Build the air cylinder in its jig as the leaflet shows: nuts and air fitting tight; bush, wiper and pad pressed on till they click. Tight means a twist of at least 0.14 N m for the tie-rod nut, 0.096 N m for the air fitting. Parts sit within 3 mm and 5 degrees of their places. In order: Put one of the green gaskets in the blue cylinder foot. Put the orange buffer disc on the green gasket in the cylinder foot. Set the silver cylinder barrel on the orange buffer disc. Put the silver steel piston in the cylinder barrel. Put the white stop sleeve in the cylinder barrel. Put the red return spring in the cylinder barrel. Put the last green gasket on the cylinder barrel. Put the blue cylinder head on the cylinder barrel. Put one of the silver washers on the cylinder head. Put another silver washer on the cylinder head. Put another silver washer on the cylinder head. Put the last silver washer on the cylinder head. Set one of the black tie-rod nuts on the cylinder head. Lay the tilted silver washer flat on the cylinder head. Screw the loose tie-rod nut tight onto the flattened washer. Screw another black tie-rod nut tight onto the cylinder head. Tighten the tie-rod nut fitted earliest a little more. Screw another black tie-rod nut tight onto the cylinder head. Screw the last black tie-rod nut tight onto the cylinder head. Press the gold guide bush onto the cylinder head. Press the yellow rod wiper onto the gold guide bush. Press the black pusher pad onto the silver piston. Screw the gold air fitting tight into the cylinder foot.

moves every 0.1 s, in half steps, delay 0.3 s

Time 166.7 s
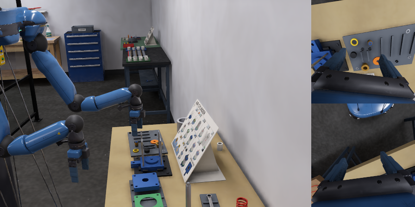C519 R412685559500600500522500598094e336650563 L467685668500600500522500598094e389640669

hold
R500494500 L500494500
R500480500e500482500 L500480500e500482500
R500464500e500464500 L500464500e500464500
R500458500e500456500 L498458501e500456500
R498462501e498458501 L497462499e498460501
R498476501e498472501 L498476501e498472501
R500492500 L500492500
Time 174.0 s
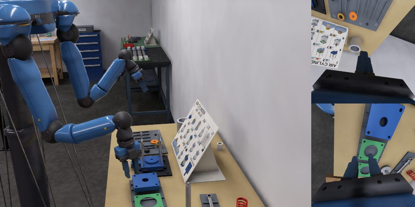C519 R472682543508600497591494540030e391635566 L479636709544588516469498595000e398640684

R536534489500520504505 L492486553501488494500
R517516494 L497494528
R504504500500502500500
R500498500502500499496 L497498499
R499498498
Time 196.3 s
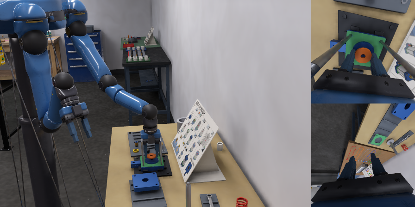C519 R426632533532586460579500561043e374640600 L486698620500600500600500509045e432616674

hold
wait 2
L501498497
L501500497
L500506500
L498510501
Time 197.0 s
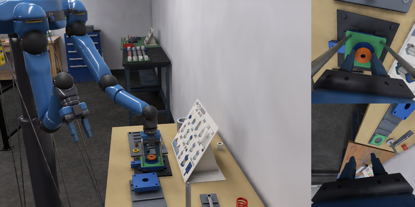C519 R426632533532586460579500561043e374640600 L486699620500600500600500509045e432616674

L498508501
L500506500
hold
hold
hold
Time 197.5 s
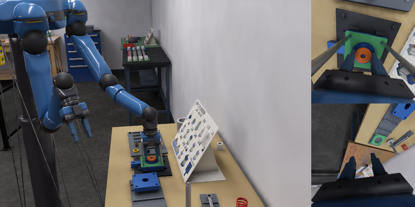C519 R426632533532586460579500561043e374640600 L486700620500600500600500509045e433615673

hold
L500500500500500500514
L500500500500500500510
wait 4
L498494501
L498470501
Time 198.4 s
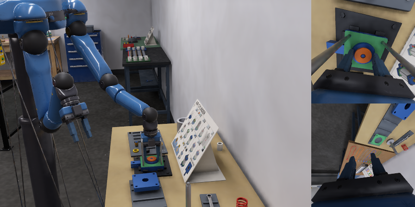C519 R426632533532586460579500561043e374640600 L486701620500600500600500509055e433615673

L500444500
L500420500
L500402500
L498396501
L500396500
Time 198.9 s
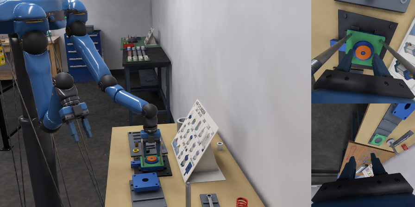C519 R426632533532586460579500561043e374640600 L486692620500600500600500509055e430618676

L500412500
L500434500
L500464500
hold
hold
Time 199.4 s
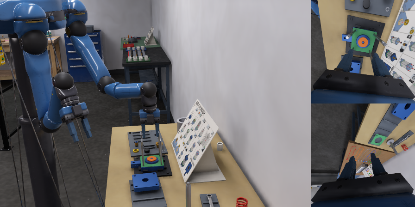C519 R426632533532586460579500561043e374640600 L486666620500600499600500509055e430618676

hold
R500504500 L500502500
R500514500e500516500 L500514500e500514500
R498530501e502532499 L500530500e500532500
R500542500e498542501 L498544501e500542500
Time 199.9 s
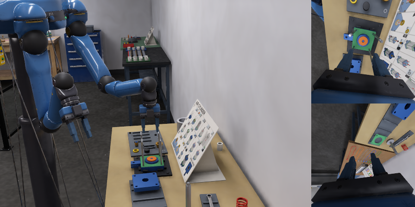C519 R426632533532586460579500561043e374640600 L486664620500600500600500509055e430618675

R502552499e495542508 L500552500e498542501
R500548500e496542505 L500548500e500540500
R498540501e498540501 L500540500e500540500
R498536501e502540499 L500536500e500540500
R500538500e500540500 L498540501e500540500
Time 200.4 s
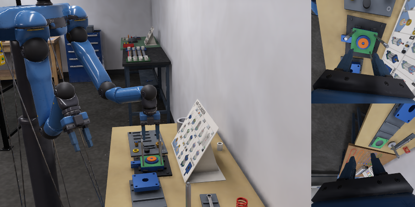C519 R426643533532586460579500561043e373648601 L486674620500600500600500509055e430626675

R500536500e502540499 L498538501e500538500
R500536500e502538499 L500536500e500538500
R500530500e504538495 L500530500e502538499
R500518500e508530490 L500516500e501528497
hold
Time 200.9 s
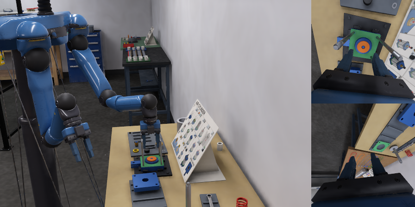C519 R426653533532586460579500561043e373659601 L486685620500600500600500509055e430637676

hold
hold
R498500501
hold
L500484500498498497500
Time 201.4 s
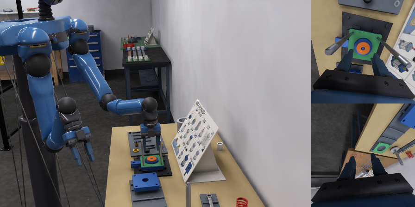C519 R426657533532586460579500561043e374665600 L486688619500600500600500509055e430643675

L503460501493496493500
L507434503488492489500
L509412506483488485503
L513406513481484481500
L519408519478482481495
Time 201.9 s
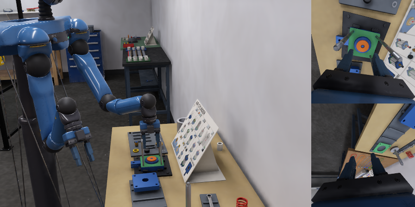C519 R426657533532586460579500561043e374665600 L487680620505600495599495512055e429644677

L525414527478480481500
L528424536478478481488
L537434550480476484500
L546440568483472489489
L551454582487468492500
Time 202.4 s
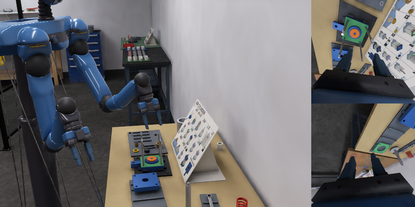C519 R426657533532586460579500561043e374665600 L492657625524595479594483529058e429647680

L555470588490466495497
L554488591493466500500
L554502594497466502496
L554514594499466506500
L551522593499468510496
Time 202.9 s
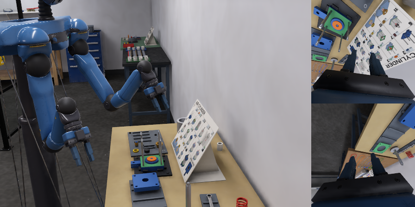C519 R426657533532586460579500561043e374665600 L506645648539589476578482560038e434648691

L550530592500468512500
L549538590501468513497
L547542587501468513500
L544546586500468514496
L542552583500470514500
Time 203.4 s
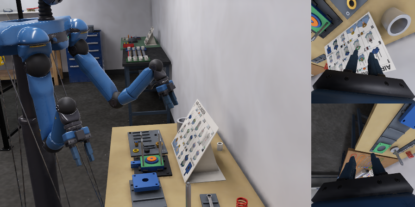C519 R426657533532586460579500561043e374665600 L519651671537592487559488580027e439648699

L541556581500472514500
L538560578500472514500
L537566571501472516500
L527562556501476521500
L514550536503484527503
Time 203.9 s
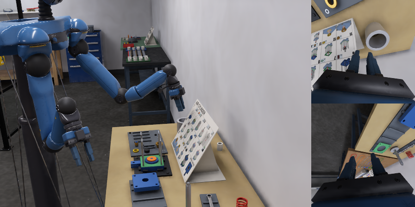C519 R426657533532586460579500561043e374665600 L531665694526597495535495593023e445645708

L505534518503490527500
L498520508501494521500
L497508502501496513500
L497502499500498504496
L497500499500500500500
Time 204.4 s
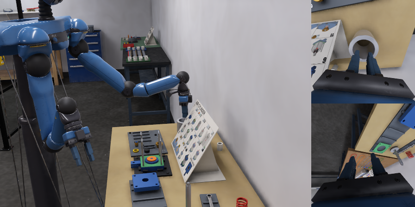C519 R426657533532586460579500561043e374665600 L536679706504600500519499598023e455636712

hold
L500498500
hold
hold
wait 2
L500498500
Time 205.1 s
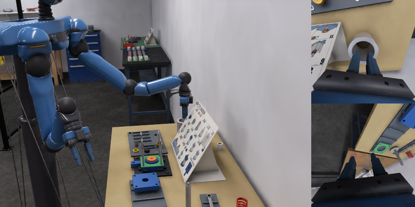C519 R426657533532586460579500561043e374665600 L536680706500600500518500598022e457634712

hold
L500498500
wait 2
L500502500
L498518501
L498536501
L498542501
L498540501
L498538501
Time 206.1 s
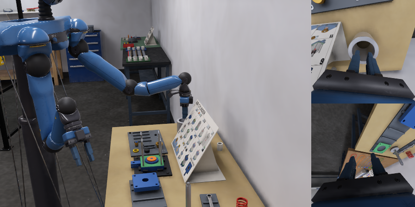C519 R426657533532586460579500561043e374665600 L536682706500600500518500598022e456634712

L500536500
L500536500
L500536500
L500536500
L500532500500500500518
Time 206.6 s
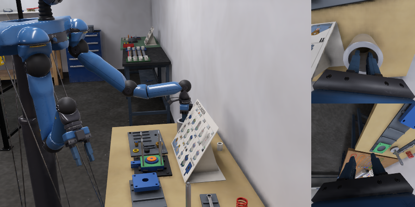C519 R426657533532586460579500561043e374665600 L536692706500600500518500598022e456635712

L500518500
L500504500
hold
L498500501
hold
